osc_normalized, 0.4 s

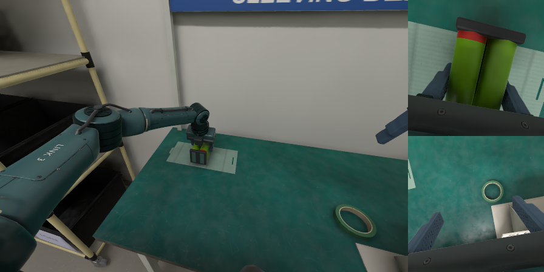R 435 -300 1097, 38 0 -92, 0 -100 0, 110. L 658 167 804, 29 0 -96, 0 -100 0, 67. Base. Head 15 36. Camera 115 22 1275, 78 20 -59, 25 -97 0

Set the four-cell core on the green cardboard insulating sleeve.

[0.000, 0.000, 0.000, 0.000, 0.000, 0.000, -1.00, -0.003, 0.013, -0.057, 0.000, 0.001, 0.013, -0.03, 0.000, 0.000, 0.000, 0.000, 0.000]
